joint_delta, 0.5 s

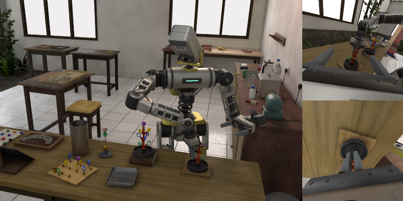R joints 83 30 -105 103 -98 63 -23, 401 -57 884, -1 19 -98, -99 -13 -2, 10. L joints -4 18 13 116 -80 80 -64, 380 145 1017, 29 -95 -9, -96 -30 0, 110. Torso joints 462. Base. Camera 1675 -482 1649, -93 14 -33, 14 99 2

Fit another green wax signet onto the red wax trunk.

R499501502498504499495513 L500500500499500500499500 B500500500
